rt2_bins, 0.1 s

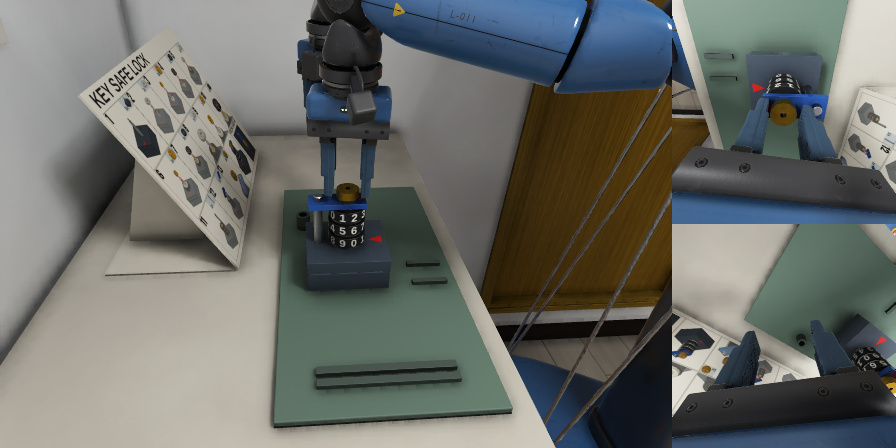R 533 -195 162, 0 0 -100, -71 71 0, 60. L 522 -5 149, 0 0 -100, 99 -16 0, 36. Base. Camera 576 501 426, -7 -83 -55, -100 7 1

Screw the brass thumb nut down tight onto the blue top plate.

0 128 128 128 128 128 128 92 127 128 128 128 128 168 156 128 128 128
